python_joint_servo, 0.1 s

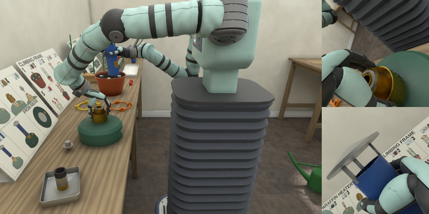R joints 0 15 -9 131 35 -43 95, 451 -132 314, 49 87 -4, 87 -49 0, 20, tips 13 22 103, 20 63 106, 3 46 105. L joints 91 17 -128 51 -34 82 27, 458 52 105, 0 0 -100, 82 57 0, 53, tips 13 -5 105, 18 -70 105, 4 -70 106. Torso joints 342. Base. Camera 247 893 495, -4 -92 -39, -100 3 2
right.servo_j([0.003, 0.262, -0.151, 2.285, 0.605, -0.755, 1.658])
right.gripper.move(0.020)
right.move_thumb(0.013, 0.022, 0.103)
right.move_index(0.020, 0.063, 0.106)
right.move_middle(0.003, 0.046, 0.105)
left.servo_j([1.596, 0.299, -2.231, 0.885, -0.599, 1.422, 0.476])
left.gripper.move(0.053)
left.move_thumb(0.013, -0.005, 0.105)
left.move_index(0.018, -0.070, 0.105)
left.move_middle(0.004, -0.070, 0.106)
torso.move(0.342)
base.move(0.000, 0.000, 0.000)

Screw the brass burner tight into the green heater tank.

right.servo_j([0.003, 0.262, -0.152, 2.286, 0.606, -0.757, 1.658])
right.gripper.move(0.005)
right.move_thumb(0.014, 0.042, 0.098)
right.move_index(0.019, 0.059, 0.107)
right.move_middle(0.004, 0.034, 0.100)
left.servo_j([1.591, 0.278, -2.236, 0.847, -0.623, 1.470, 0.433])
left.gripper.move(0.038)
left.move_thumb(0.012, -0.026, 0.103)
left.move_index(0.017, -0.057, 0.104)
left.move_middle(0.004, -0.062, 0.104)
